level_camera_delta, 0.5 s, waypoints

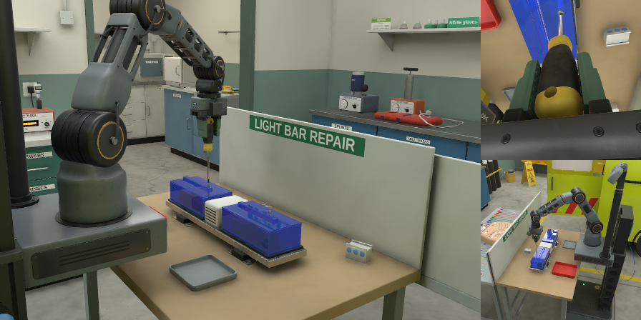R -90 247 1377, 0 100 0, 81 0 59, 33. Base. Camera 513, 0 23 97, 100 -2 0

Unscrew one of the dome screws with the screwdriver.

R500502501500374499484 B500500500
